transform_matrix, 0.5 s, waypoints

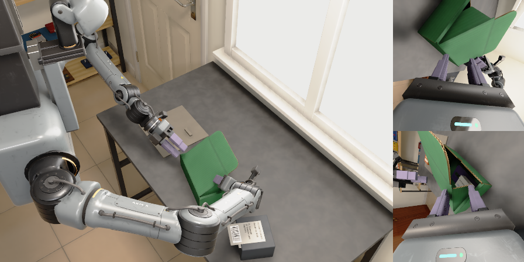R 536 -101 889, -8 77 -63, 67 -43 -61, 46. L 436 81 905, 53 -64 -56, 44 -36 82, 46. Base. Camera 169 -895 2111, 22 64 -74, 94 -34 -1
right matrix: 0.736 0.672 -0.085 0.536 0.477 -0.425 0.770 -0.101 0.481 -0.607 -0.633 0.889; gripper: 0.046
left matrix: 0.728 0.439 0.527 0.436 0.679 -0.357 -0.641 0.081 -0.094 0.825 -0.558 0.905; gripper: 0.046
base: 0.000 0.000 0.000

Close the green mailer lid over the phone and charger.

right matrix: 0.735 0.672 -0.086 0.537 0.478 -0.426 0.768 -0.101 0.480 -0.606 -0.635 0.889
left matrix: 0.296 0.707 0.642 0.445 0.907 0.001 -0.420 0.020 -0.298 0.707 -0.641 0.867
